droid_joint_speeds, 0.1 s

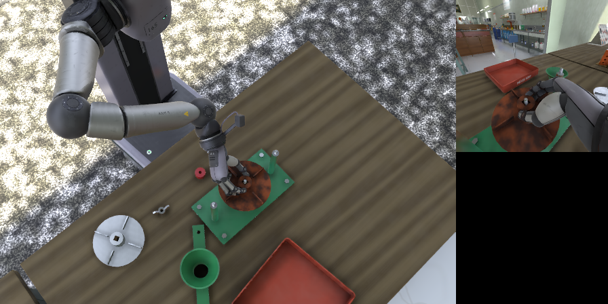R joints 113 48 51 118 -147 -73 172, 571 -163 112, 67 29 -68, 40 -92 -1, 27, tips 11 19 104, 20 59 105, 5 59 105, -8 34 52. Torso joints 711. Base. Camera 766 -439 1139, -25 28 -93, 75 67 0

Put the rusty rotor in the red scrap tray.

[0.23, 0.07, 0.07, 0.08, 0.23, -0.05, -0.19, 0.85, 0.007, 0.036, -0.019, -0.003, -0.018, 0.000, 0.004, -0.016, -0.006, 0.000, 0.000, 0.000, 0.001, 0.000, 0.000, 0.00]
